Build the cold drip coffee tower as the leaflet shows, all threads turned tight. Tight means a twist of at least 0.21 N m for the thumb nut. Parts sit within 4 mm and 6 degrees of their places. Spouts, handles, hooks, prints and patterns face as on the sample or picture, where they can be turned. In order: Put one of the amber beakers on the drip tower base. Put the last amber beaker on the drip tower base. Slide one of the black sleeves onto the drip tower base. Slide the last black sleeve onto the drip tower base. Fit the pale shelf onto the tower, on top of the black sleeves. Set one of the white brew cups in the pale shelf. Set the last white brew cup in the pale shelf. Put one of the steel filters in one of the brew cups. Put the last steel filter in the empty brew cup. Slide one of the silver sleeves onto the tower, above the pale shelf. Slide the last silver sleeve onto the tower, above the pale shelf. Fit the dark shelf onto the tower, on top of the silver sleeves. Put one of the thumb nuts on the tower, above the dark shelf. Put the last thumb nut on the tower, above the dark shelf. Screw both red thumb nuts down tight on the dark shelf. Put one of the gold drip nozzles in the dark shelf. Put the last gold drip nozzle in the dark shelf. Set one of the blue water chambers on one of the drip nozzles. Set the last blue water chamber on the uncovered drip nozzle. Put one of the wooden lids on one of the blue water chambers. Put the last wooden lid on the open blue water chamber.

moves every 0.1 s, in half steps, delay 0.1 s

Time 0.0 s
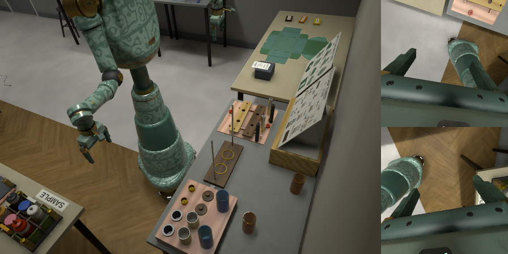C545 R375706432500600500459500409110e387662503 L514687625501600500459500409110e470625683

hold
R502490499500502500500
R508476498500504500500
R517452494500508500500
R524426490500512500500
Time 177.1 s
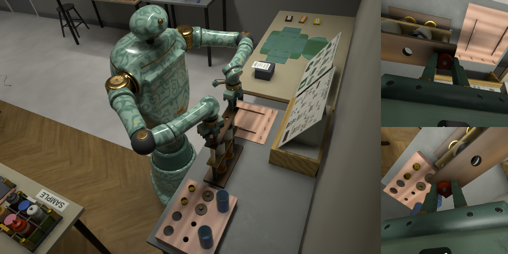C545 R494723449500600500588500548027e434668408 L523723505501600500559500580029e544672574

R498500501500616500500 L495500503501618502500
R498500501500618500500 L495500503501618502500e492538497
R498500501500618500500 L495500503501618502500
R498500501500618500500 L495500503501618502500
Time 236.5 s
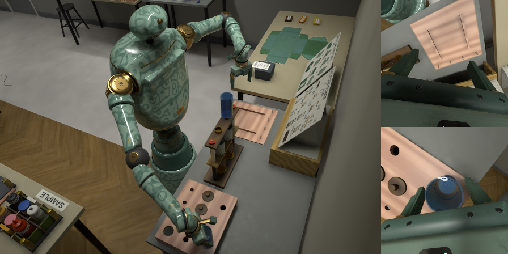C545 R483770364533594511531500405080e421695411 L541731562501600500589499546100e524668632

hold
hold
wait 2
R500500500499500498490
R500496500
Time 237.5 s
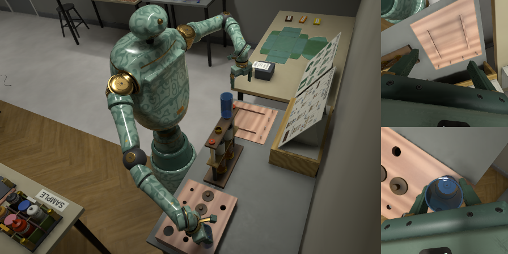C545 R483765365533594510531500405058e415693408 L541731562501600500589499546100e524668632

R523424542500496500500
R536426558501494502500
R543428568503494501500e492486493
R544432574502494499500
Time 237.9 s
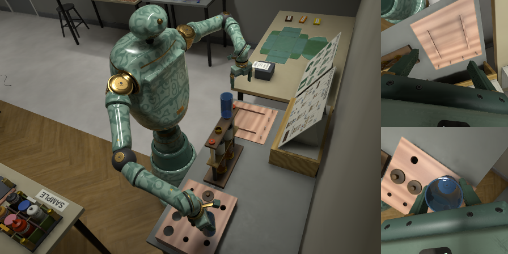C545 R488751373532594510533499406058e410689406 L541731562501600500589499546100e524668632

R544436574502494499500
R545436576502492499500
R544438579500492500500
R542438580500492500500
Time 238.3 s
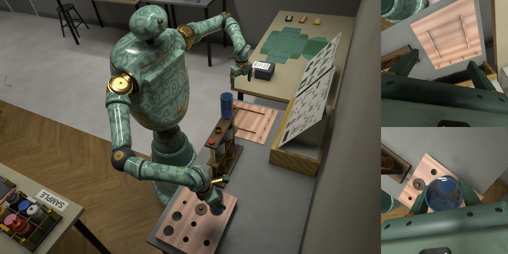C545 R498737389532594512537500407058e412686405 L541731562501600500589499546100e524668632

R536438580502492499500
R528438582502494499500
R519440587500494500500
R513442589500492500500
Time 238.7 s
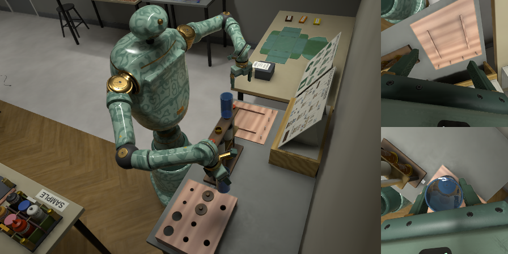C545 R506723407531594514542500409058e417682405 L541731562501600500589499546100e524668632

R509442589503492501500
R503442590503494501500
R496444591500494500500
R493444593500492500500
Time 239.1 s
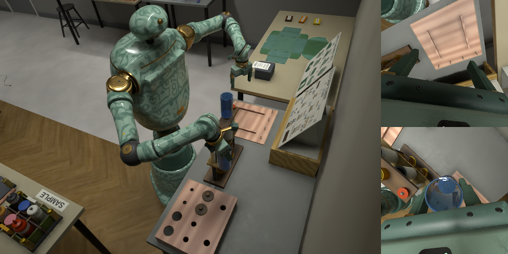C545 R508711426530594516546500411058e422679405 L541731562501600500589499546100e524668632

R492444591501492502500
R492446591503492501500
R493448593502494499500
R493452593500496500500
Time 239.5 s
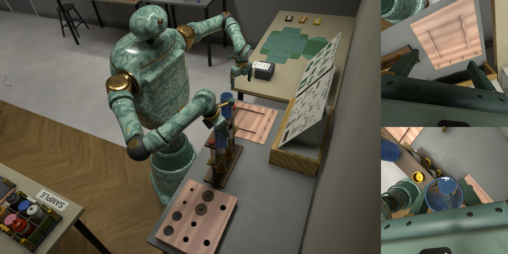C545 R506698449529594517551500414058e433673408 L541731562501600500589499546100e524668632

R493466584500496500500
R495484570
R496506540502498499500
R496518515
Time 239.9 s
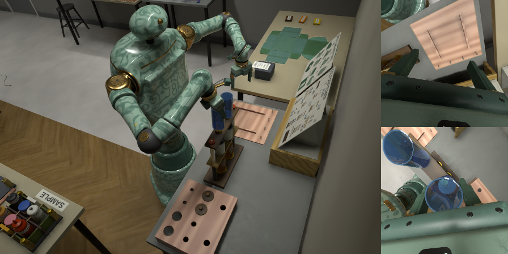C545 R505692465529594517553499415058e440671411 L541731562501600500589499546100e524668632

R497514504
R500504500
R500500500
hold
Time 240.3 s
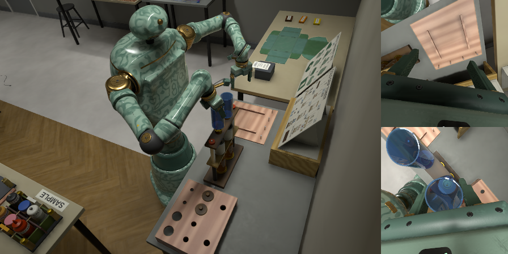C545 R504695467529594518554500416058e440673412 L541731562501600500589499546100e524668632

hold
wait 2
R497498499
hold
hold
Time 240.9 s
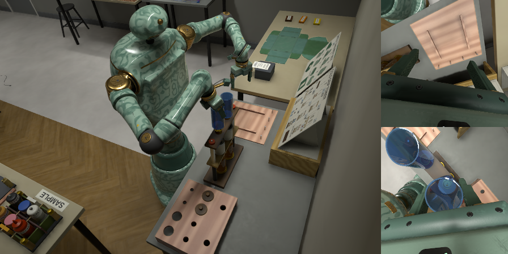C545 R504695467529594518554500416058e440673412 L541731562501600500589499546100e524668632

R500500500
hold
R500504500
R498510501
R498516501
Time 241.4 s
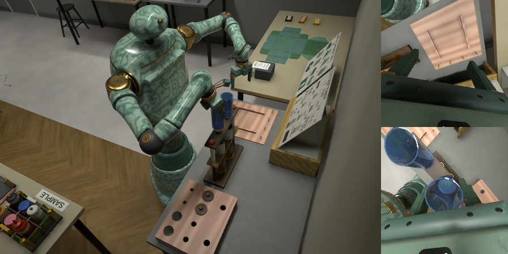C545 R504696467529594518554500416058e440674412 L541731562501600500589499546100e524668632

R498520501
R500520500501500502500
R500518500
R500522500
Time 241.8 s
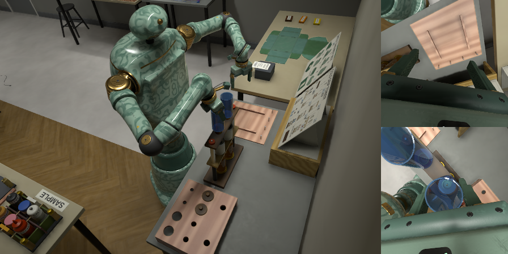C545 R504699467528594518554500416058e439676412 L540731562501600500589499546100e524668632

R500522500
R500522500
R498522501
R500524500
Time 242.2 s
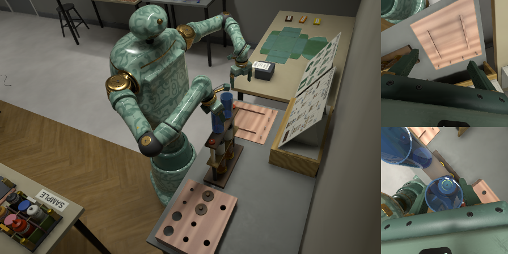C545 R504701467529594518554500416058e439677412 L540731562501600500589499546100e524668632

hold
hold
R500512500501500502500
R499502498500500500516
R499500498
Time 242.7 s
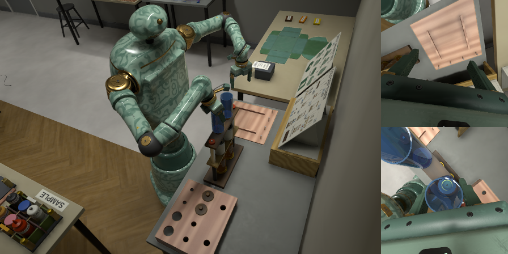C545 R504701467529594518554500416058e439677412 L540732562501600500589499546100e524669632

hold
hold
R498496501
R495482498
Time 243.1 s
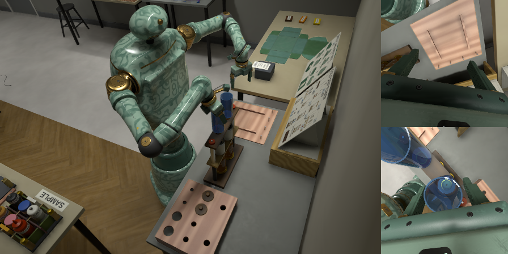C545 R504701467529594518554500416074e438677412 L541731562501600500589499546100e524668632

R488464495
R479436488
R474418484499500503464
R478426487
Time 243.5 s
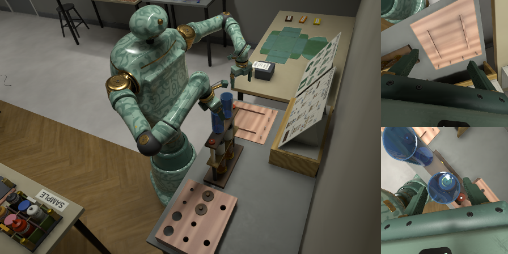C545 R501691465529594518554500416069e438669410 L541731562501600500589499546100e524668632

R482454491499500503500
R478504487497500504500
R467548479496500506500
R455578473495500507500
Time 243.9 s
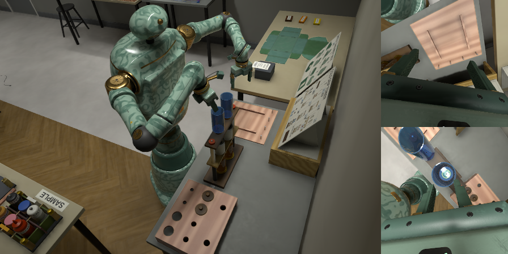C545 R496686462527595516554500416038e433667407 L541731562501600500589499546100e524668632

R452592471495500507500
R452598471496500509500
R455598469494500510500
R460600464494500510500
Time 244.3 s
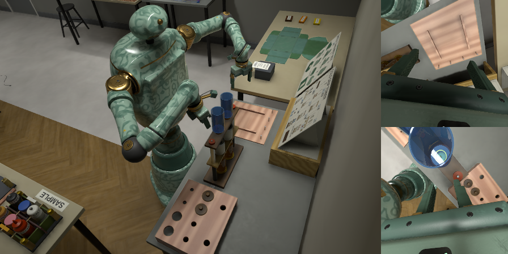C545 R487703456522597514553500415038e423675405 L541731562501600500589499546100e524668632

R465600462494500510500
R474600457494500510500
R484600454494500510500
R493598450493500508500
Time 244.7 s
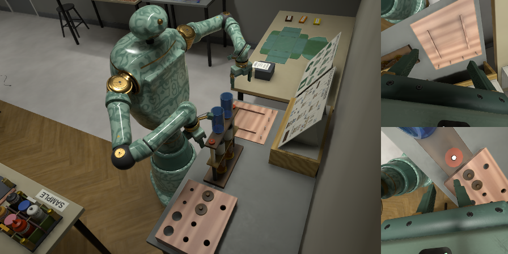C545 R479729446513599509554500416038e410685404 L541731562501600500589499546100e524668632

R500596446493500508500
R507594443495500507500
R513592442495500507500
R515592441493500508500
